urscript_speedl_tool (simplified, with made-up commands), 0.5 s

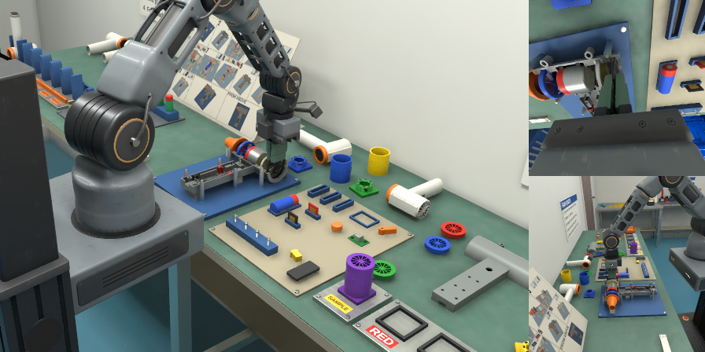R 56 709 1407, 0 100 0, 64 0 -77, 3. Base. Camera 787, 2 48 88, 100 -4 0

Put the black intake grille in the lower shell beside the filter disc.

speedl(in_tool([0.001, 0.001, 0.027, 0.00, 0.00, 0.00]), a=5)
rq_move(245)
set_base([0.000, 0.000, 0.000])
